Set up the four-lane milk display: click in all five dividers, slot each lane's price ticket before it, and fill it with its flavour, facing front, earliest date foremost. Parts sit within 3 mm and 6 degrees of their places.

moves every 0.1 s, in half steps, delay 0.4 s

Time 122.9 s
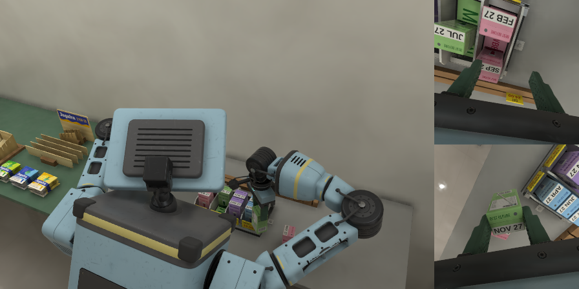C536 R529727467500600499482501598046e584672415 L475741529501600500406501535072e398685519

R472490565502592499500e451474545 L393506567500482500500
R470494566502592499500e449476543 L393506565500482500500
R470496566502592499500 L393508565501482502500
R472498565502592499500 L393508567501482502500
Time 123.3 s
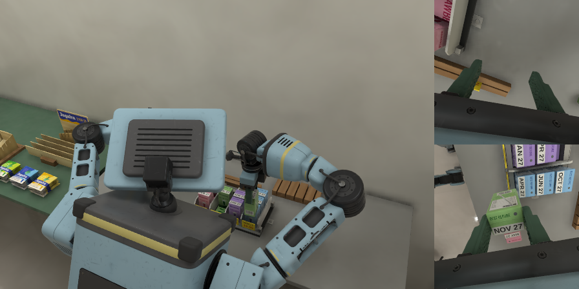C536 R523723481500600499550501586046e575665426 L452743544500600500402501522072e380687517

R470498566502592499500 L393508567500482500500e461506483
R469500568501590502500 L393506567500484500500
R468500571501586502500 L395506565502486499500
R468504573502572499500 L400506561501488502500
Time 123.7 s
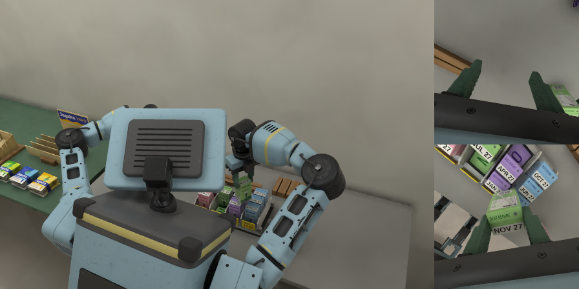C536 R517722496501600500594499533046e563661436 L428744559500600500400500508072e367691513

R468506571502554499500e428510546 L410506555501492502500
R474510558500530500500e440514536 L435504541
R483510539500512500500e460518527 L458502526
R493506519 L481500512
